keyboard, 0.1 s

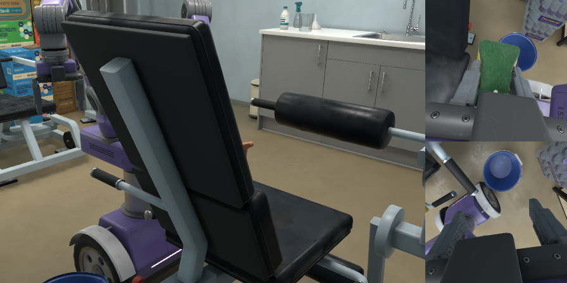R -397 309 1103, 0 100 0, -90 0 -43, 94. L -133 503 1304, -45 68 -57, -81 -5 58, 45. Camera 1257, 1 34 94, 100 -2 0

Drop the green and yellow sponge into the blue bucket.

L> a19 f14 s7 e1 x3
